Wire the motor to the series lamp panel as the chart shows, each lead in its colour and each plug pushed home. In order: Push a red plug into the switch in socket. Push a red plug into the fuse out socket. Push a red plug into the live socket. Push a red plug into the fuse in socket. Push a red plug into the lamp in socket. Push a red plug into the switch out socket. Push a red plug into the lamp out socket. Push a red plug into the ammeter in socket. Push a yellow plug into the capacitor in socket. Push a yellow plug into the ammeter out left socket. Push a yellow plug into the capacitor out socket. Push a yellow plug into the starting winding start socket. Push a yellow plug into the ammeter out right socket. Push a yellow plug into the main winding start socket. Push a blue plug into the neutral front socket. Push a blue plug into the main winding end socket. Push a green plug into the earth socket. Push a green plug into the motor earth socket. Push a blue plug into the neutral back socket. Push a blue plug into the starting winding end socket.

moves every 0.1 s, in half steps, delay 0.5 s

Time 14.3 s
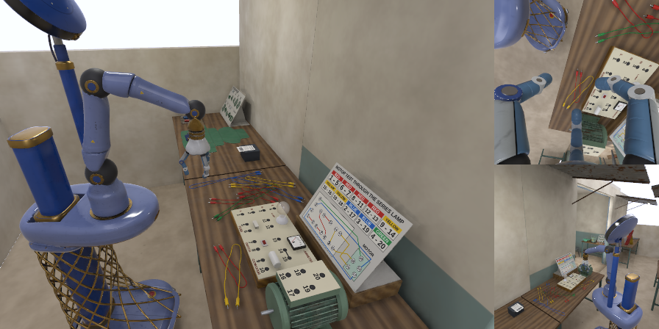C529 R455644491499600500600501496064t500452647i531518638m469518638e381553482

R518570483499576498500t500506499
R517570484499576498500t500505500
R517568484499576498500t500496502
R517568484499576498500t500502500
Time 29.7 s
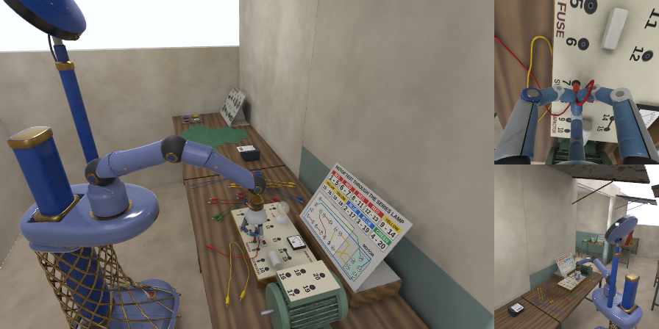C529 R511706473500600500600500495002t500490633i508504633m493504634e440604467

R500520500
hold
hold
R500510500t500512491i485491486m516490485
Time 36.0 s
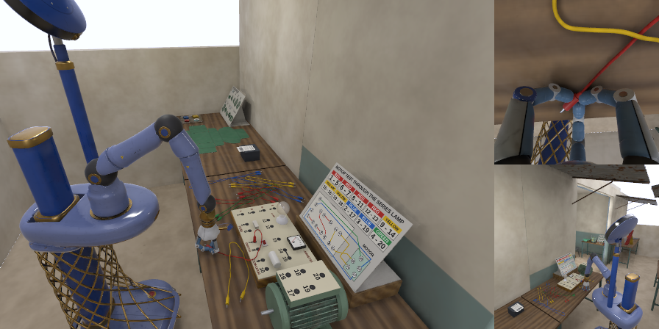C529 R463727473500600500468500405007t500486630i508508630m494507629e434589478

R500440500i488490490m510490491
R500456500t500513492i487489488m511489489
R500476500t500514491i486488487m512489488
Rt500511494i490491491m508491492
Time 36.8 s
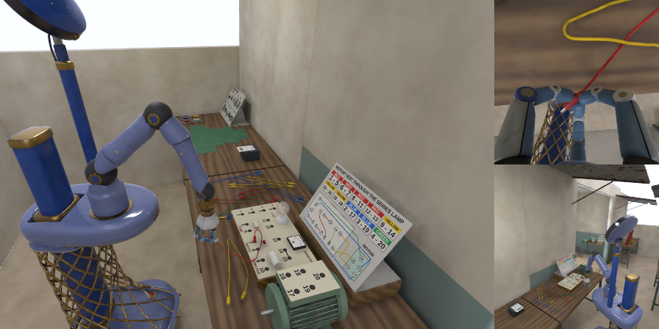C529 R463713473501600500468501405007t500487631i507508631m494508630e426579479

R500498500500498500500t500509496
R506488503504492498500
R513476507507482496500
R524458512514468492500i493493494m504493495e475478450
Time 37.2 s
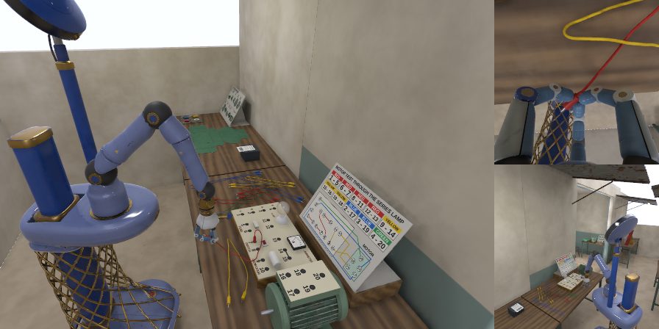C529 R462713473500600500468500405007t500486632i507508631m494508630e425578480

R534446518520454487500m505493495
R544446522524442481500i492492493
R548452526526432477500t500510494m506492494
R552464529526430472500
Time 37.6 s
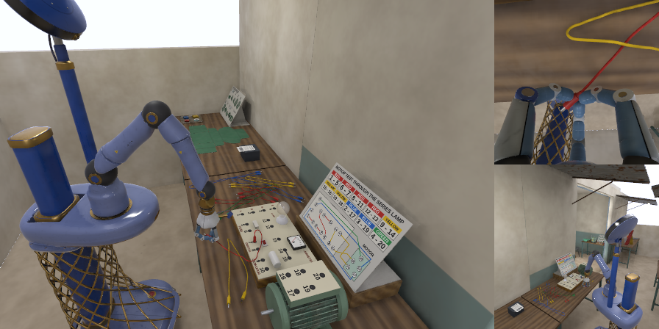C529 R464710474501600503475503403007t500486633i508508631m494508631e424577478

R554476528525432466500
R554482528525432462500
R554484528523434458500
R554484528520436453500
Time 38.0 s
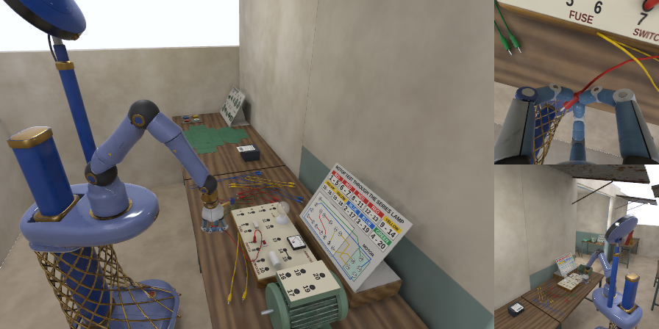C529 R473699479509598520517518403007t500486633i508508631m494508631e418574463

R554484528518438449500
R554488528517442448500m505493494
R554498530517444443500i493492494
R552518529516448441500e508632421
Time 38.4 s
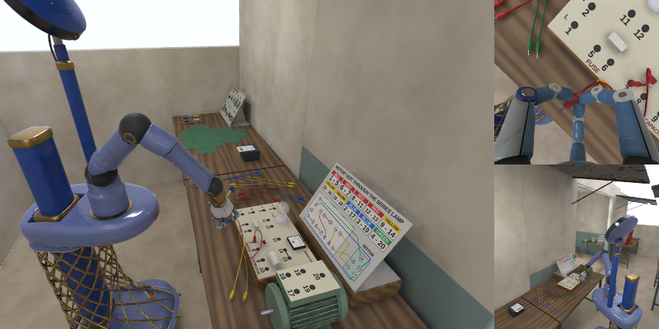C529 R484695486517589542566521428007t500486633i508508631m494508631e418581445

R548538526515454442500
R541550521509464450500
R530556518508474460500
R518542513505486475500
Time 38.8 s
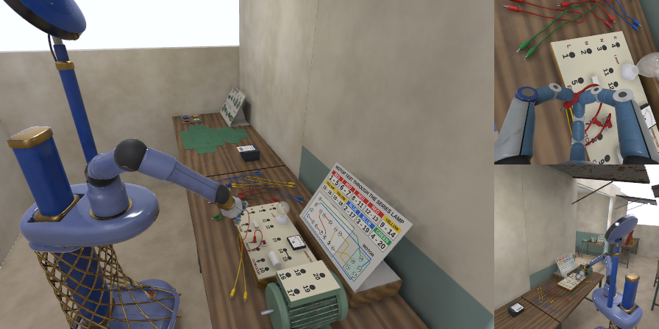C529 R494692492524577559592501461007t500486633i508508631m494508631e418592432

R508526507502494487500
R502512504t500508496i494493495m504494496
Rt500507496i496494496m502494497
R500502500
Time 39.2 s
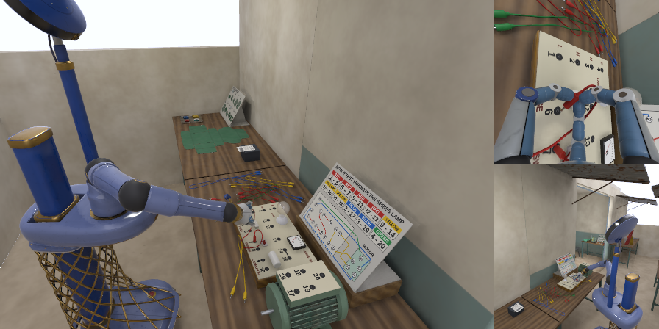C529 R504701498530560574593464491007t500486633i508508631m494508631e421625419

hold
hold
hold
R497504495
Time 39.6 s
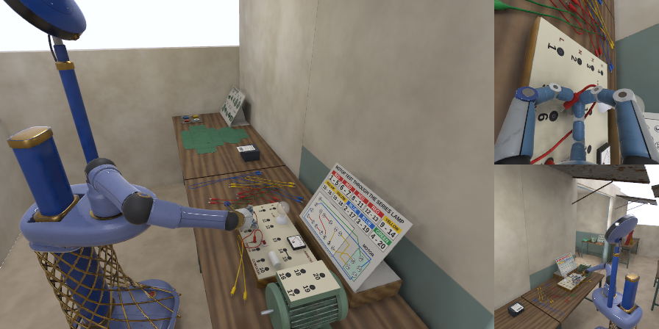C529 R506704499531558576591459493008t500486633i508508631m494508631e421631419

R496510488501500497500
R494514485
R494512485
R500510491
R504508500
R507508505
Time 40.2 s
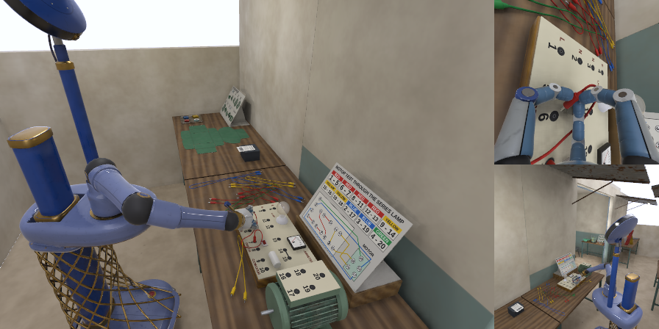C529 R505705498531558576591459493008t500486633i508508631m493508631e420632418

R508508502
R506508499
R502506499
Ri495494496m503494497
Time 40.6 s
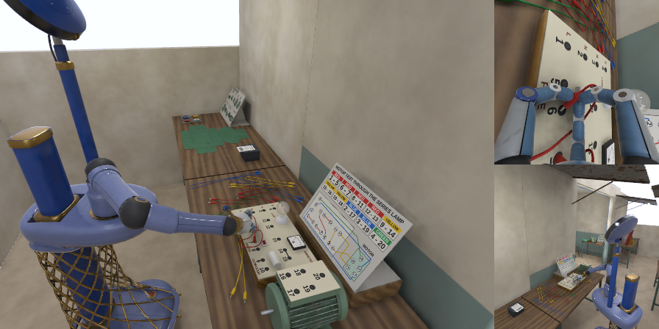C529 R505708496532557576591458493008t500486633i508508631m493508631e420634417

Rt500509495i494493494m504494495
Ri492492494m505493495
Rt500510494i492492493
hold
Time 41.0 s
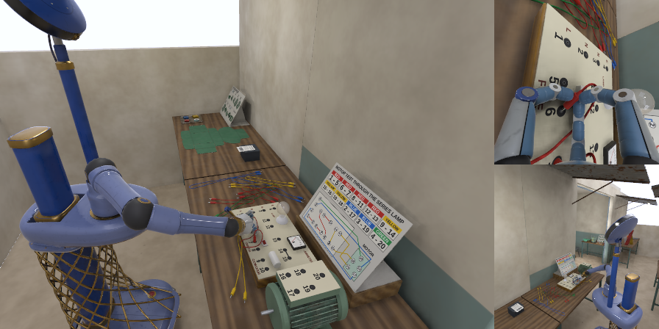C529 R506709496532557576591458493008t500486633i508508632m493508631e421636418

R498500496500506500500
R495500491499514503500
R495498487497520511500
R495496482492522523500
R495498482484520534500t500508495i492492494
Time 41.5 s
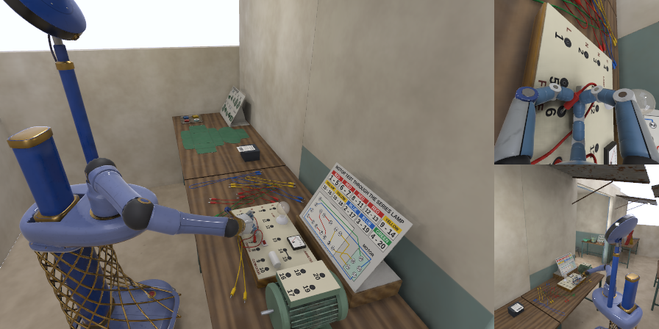C529 R506709496532557576591458493008t500486633i508508632m494508631e421636418

R498500483476516540500i492493494m503492495
R502502487470516541500i492493495
R506502490467516540500t500508495m501492496
R505502493463516538500i493494496m500493497
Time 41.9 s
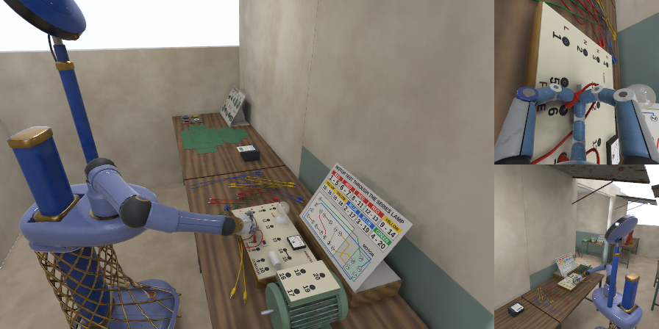C529 R505709495537560571592463484008t500487633i509508632m495509631e421628419

R503502494460518535500
R504502495457520530500
R504502498457522525500
R503502496458524523500
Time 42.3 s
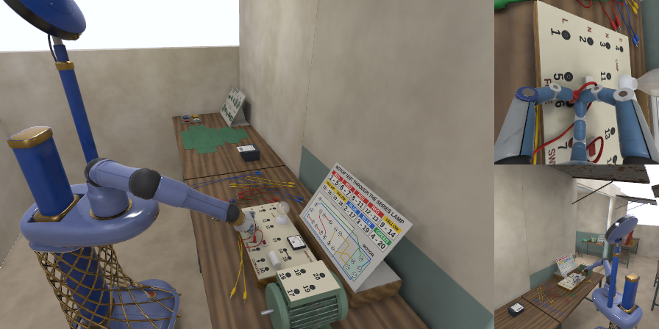C529 R505709492525580555596486477008t500486633i509507631m497509630e430608436

R502502492458526520500
R502502490466524513500
R499504489477520508500
R496504493488512504500
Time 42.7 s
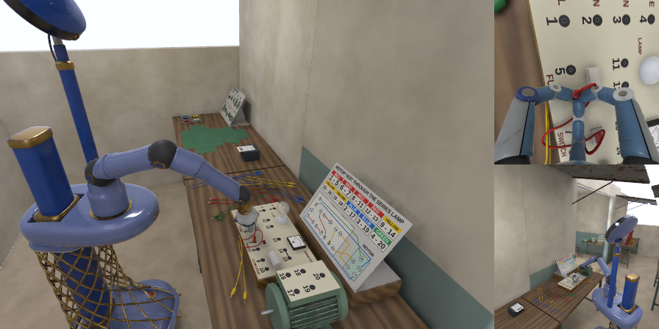C529 R505709491512594532595499468006t500486633i510507633m495505629e436600455

R498506496494506501500
Rt500507496m501499499
R498504496498500501500i493493494
Rm501499500
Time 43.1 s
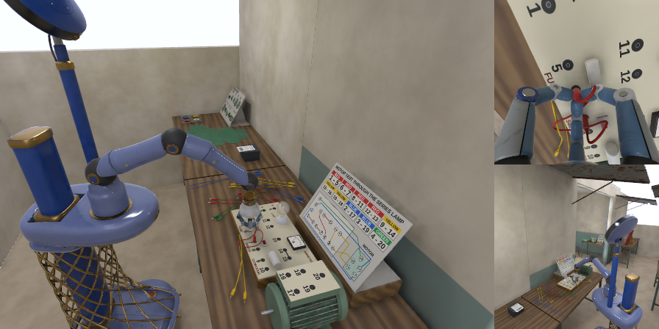C529 R506709489501600504587501450006t500487633i510509634m495503629e439600476

hold
hold
R500500500t500503497i497495495m499501500
Rt500498499i502498498m494503502
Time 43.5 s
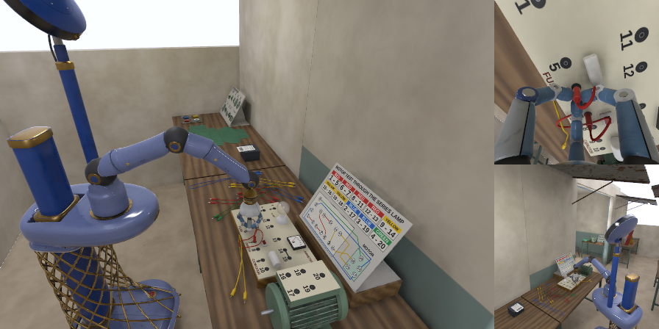C529 R505710489501600500584499446006t500487633i510509634m495503629e440600477

R500496500t500495500i506500499m490505503
R499490503t500495500i506500500
R500486504i506500500
R500484504i505500500
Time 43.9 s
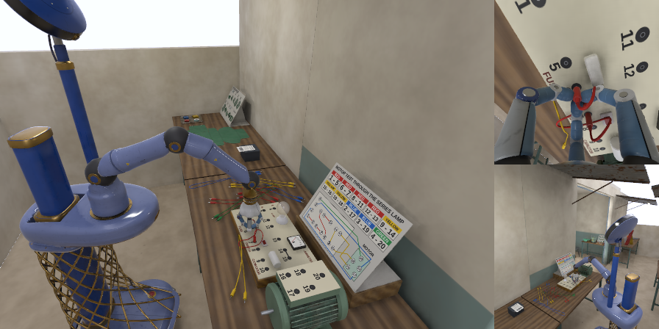C529 R505710488501600500584500446006t500487633i509510634m494504629e440600478

R499486503i503500500
R499490503i500500501
R501494502i499500500
Ri498500500
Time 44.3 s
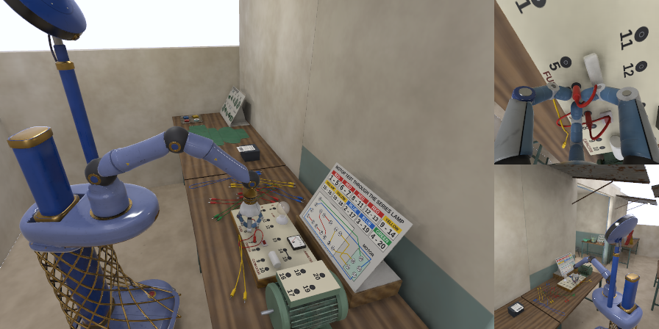C529 R505709489500600500584500446018t500482633i514509632m485508632e439599478

hold
hold
hold
hold
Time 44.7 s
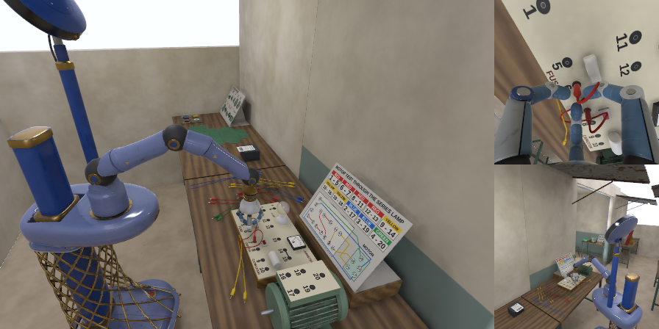C529 R505706489500600500584500446022t500481632i517509633m484509632e439598478

R500498500t500505500i496497500m504498500
hold
Rt500504500i496497500m504498500
Rt500504500i496497500m504498500
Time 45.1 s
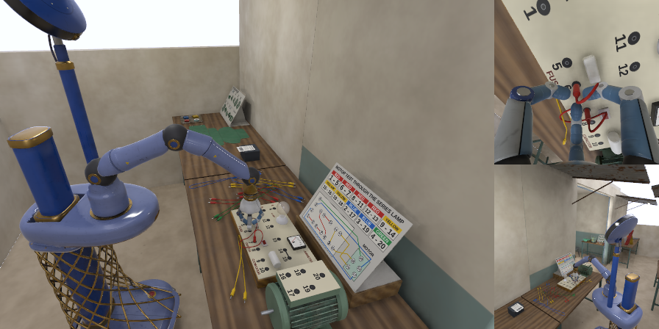C529 R505706489500600500584500446021t500481632i516509632m484509632e439598478

Rt500504500i496497500m504498500
Rt500504500i495497500m504498500
R499500498t500504500i495497500m504497500
R498502496t500499500i499500500m504497500
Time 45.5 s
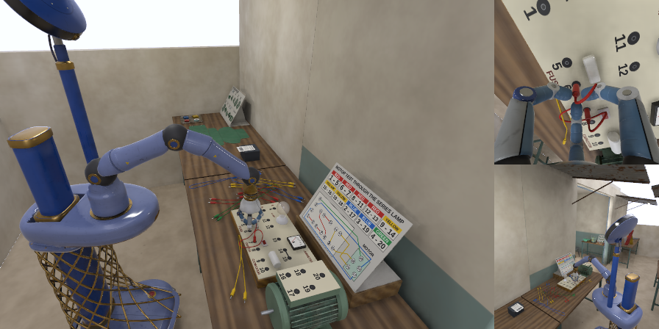C529 R505706489500600500584500446013t500486632i512507633m487507633e439598478

R498506496t500500499i499499499m501500500
R499512498t500506496i492495494m507496494
R500516500t500511493i485492489m513493489
R500518500t500515490i481489484m517491484
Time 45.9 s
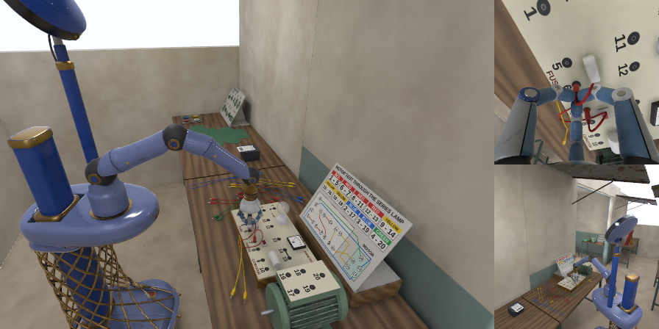C529 R505706489500600500584500446004t500490633i508505633m492505633e439598478

R500522500
R500520500
R497520499
hold
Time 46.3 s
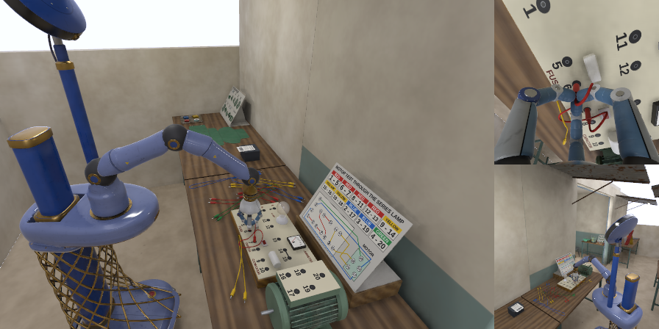C529 R505707489501600500584500446002t500489632i508504633m493504633e439599478

hold
R499508498t500512492i484490486m515491487
R499500498t500502496i494496493m504497493
R499498498t500492500i507503499m492504499
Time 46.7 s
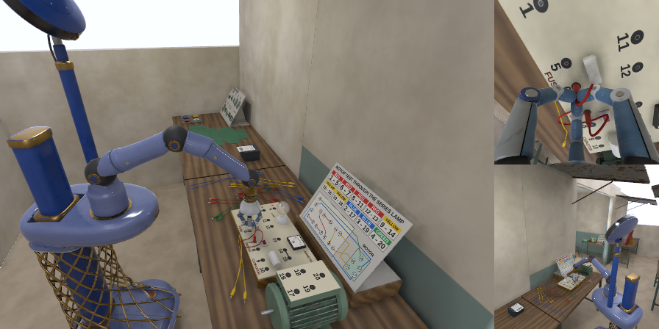C529 R505708489501600500584499446002t500490632i508505633m493504633e439599478

R497496499t500488501i511506500m488507500
R498494501t500488502i513508502m487508503
R501492502t500494501i510506502m493505502e498498492
R501482502t500499500i507504501m497502501
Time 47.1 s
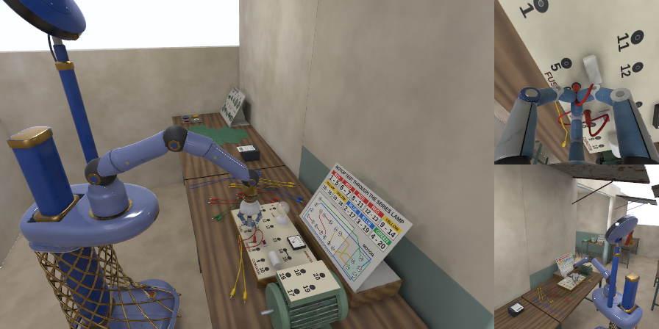C529 R505708489500600500584500446002t500490632i508505633m493504632e439599478

R500466500i504502500
R500446500
R500434500i500500499
R499428498i498499500
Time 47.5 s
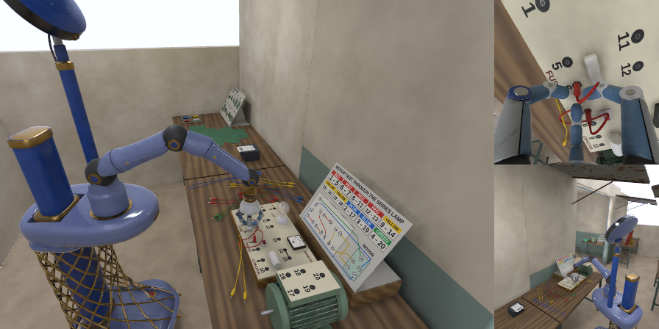C529 R505707489500600500584500446029t500477633i519511633m481511633e439599477

R500428500i497498500
R500440500i497498500
R500458500
R500478500
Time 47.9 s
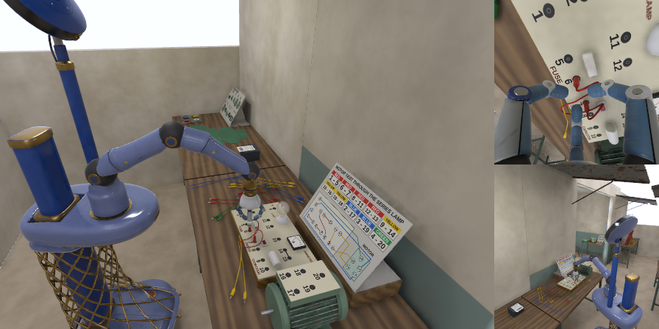C529 R505697489501600500584499446031t500478633i523513633m481511633e436593477

hold
hold
hold
B500502500
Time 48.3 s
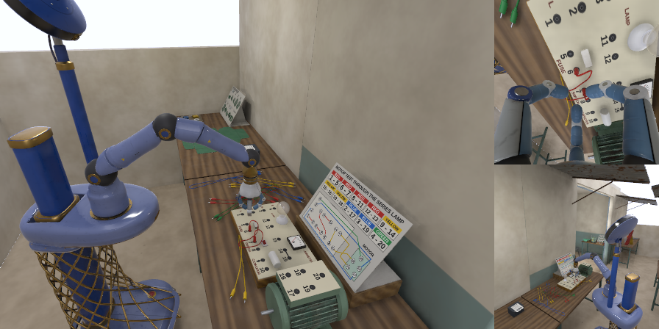C529 R505684489501600500585499447029t500478633i520511633m481511633e432587477

B500510500
B500520500
B499530500
B499538500
B499544500
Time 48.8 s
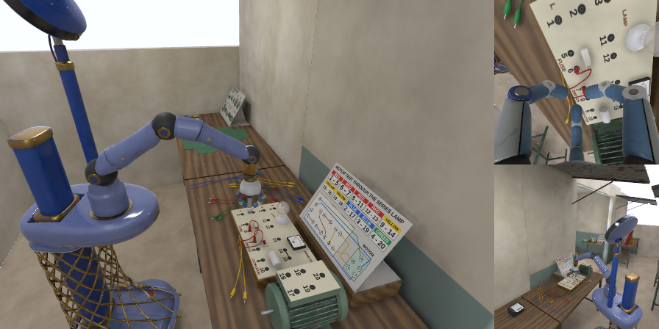C529 R505683489500600500584500446029t500478633i519511632m481511633e432587477

B500547500
B500548500
B499546500
B499542500
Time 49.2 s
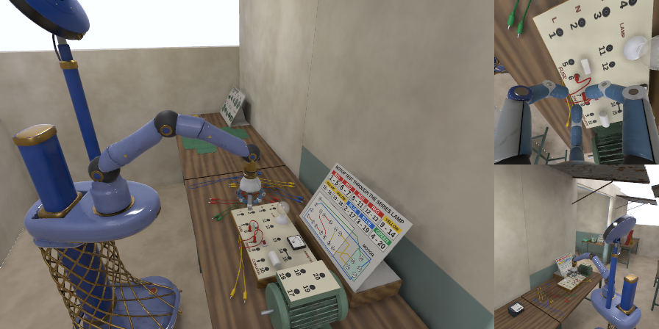C529 R505683497500600500584500447029t500478633i519511632m481511633e432587485

R499498498 B499535500
B500526500
B500515500
hold
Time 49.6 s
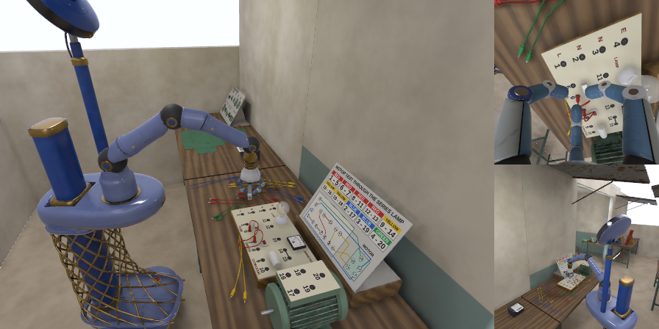C529 R505683519500600500584500447029t500478633i519511632m481511633e432587509

hold
hold
hold
R489506506500506500500
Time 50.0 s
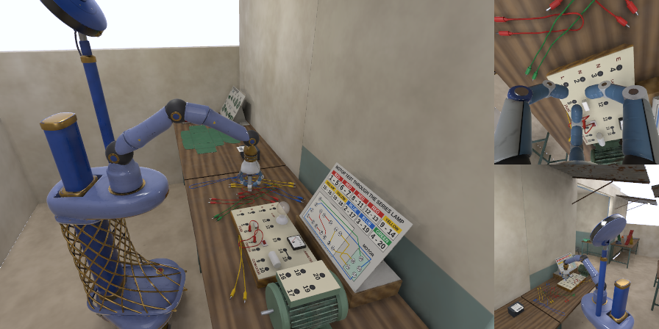C529 R505683532500600500584500446029t500478633i519511632m481511633e432587519

R475514513500512500500
R453526527500522500500
R433538540500532500500
R416548551500540500500
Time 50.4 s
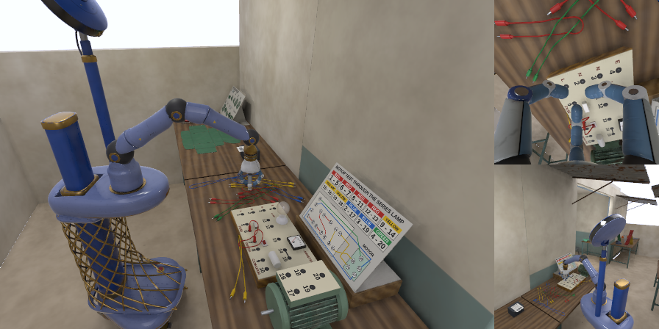C529 R505683533500600500584500446029t500478633i519511632m481511633e432587521

R406554557500544500500
R400558560500546500500
R399558561501548502500
R402558559501548502500
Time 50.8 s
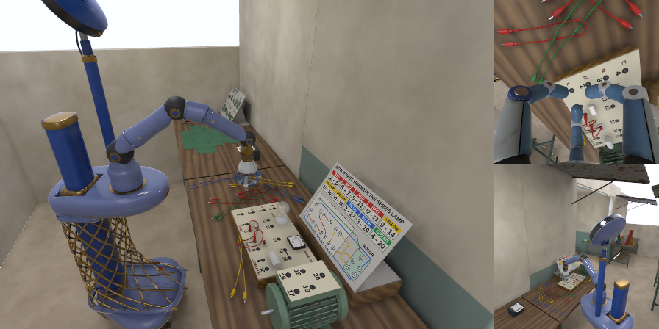C529 R500686536500600500579500439029t500478633i519511632m481511633e430584522

R408558556499546503500
R421552547498538501500
R437544538500530500500
R460530523500518500500
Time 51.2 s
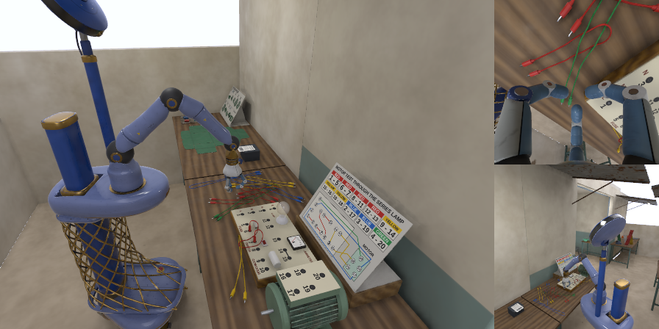C529 R478699549501600500552500415029t500478633i519511632m481511633e423578535

R479520511500510500500
R491510505
R496504502
hold
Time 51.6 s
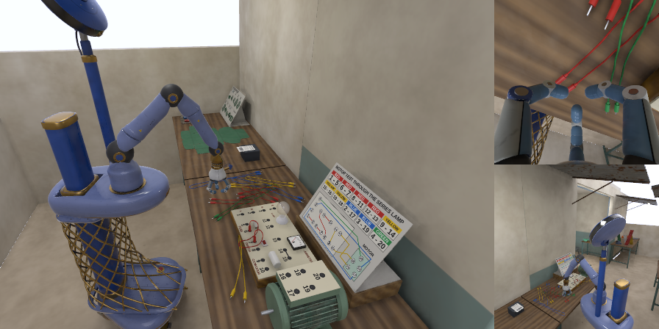C529 R461710559500600499526500403029t500478633i519511632m481511633e421578544

hold
hold
R503510501
R504522500
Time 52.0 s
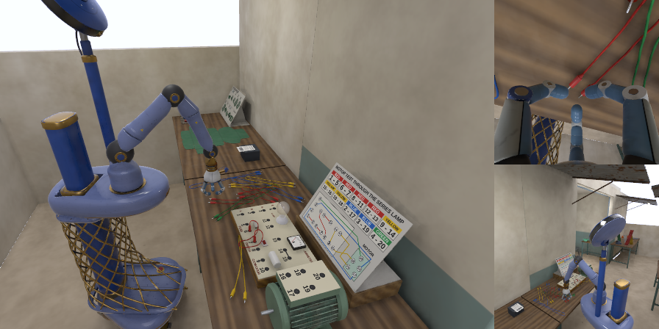C529 R455715562500600500516500401029t500478633i519511632m481511633e421580549

R509536500501498502500
R509544500
R506542499
R504536500
R502524499
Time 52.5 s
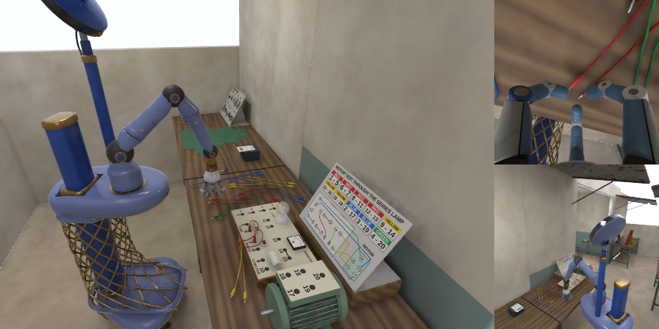C529 R455717563500600500517500401029t500478633i519511632m481511633e422582550

R502516499
hold
R499510498m500500501
Rt500500501i499499500m502499500
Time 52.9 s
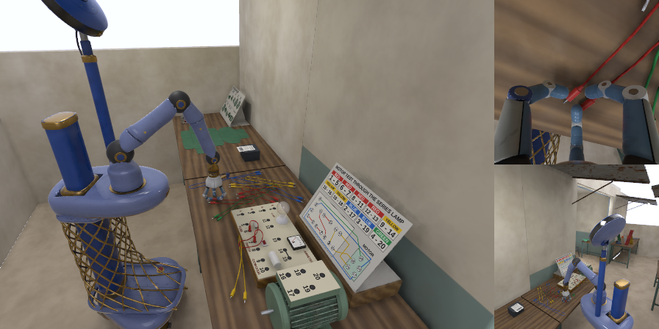C529 R457725563499600500518500402029t500478633i519511632m481511633e428589551

Rt500502499i496498498m504498498
Rt500504498i494496497m507496497
hold
Rt500502501i497498500m503498500
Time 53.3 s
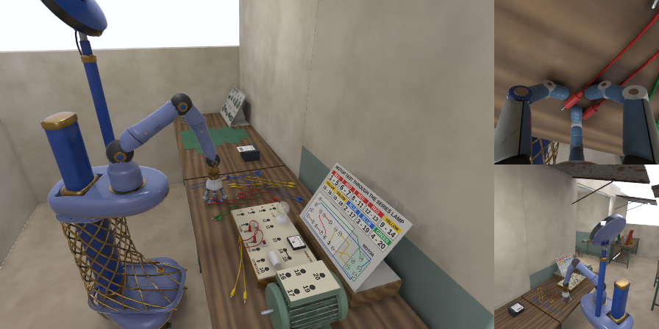C529 R457727563499600500518500402028t500478632i519511632m481511632e428590551

Ri500500501m500500501
Rt500499502i502501502m498501502
R499502498t500504499i494497497m505497497
Rt500510495i487492491m513492491
